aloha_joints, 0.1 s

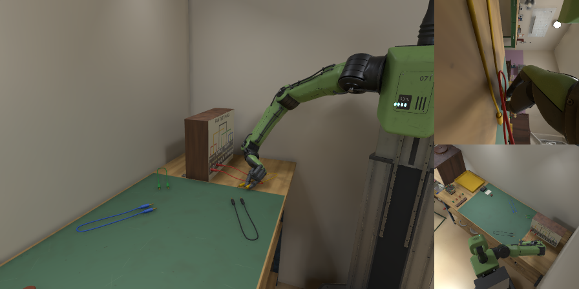R joints -53 66 70 69 -24, 240 -462 16, 82 13 -55, -3 98 19, 0, tips 12 36 125, 16 56 127, 7 44 65, -10 42 57. Torso joints 717. Base. Camera 1009 166 478, -65 -70 -28, -73 68 1
[-0.923, 1.144, 1.228, 1.209, -0.414, 0.00, 0.012, 0.036, 0.125, 0.016, 0.056, 0.127, 0.007, 0.044, 0.065, -0.010, 0.042, 0.057, 0.717, 0.000, 0.000, 0.000]

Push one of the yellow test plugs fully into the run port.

[-0.914, 1.152, 1.212, 1.283, -0.373, 0.00, 0.016, 0.048, 0.122, 0.018, 0.045, 0.123, 0.007, 0.045, 0.064, -0.010, 0.042, 0.056, 0.717, 0.000, 0.000, 0.000]
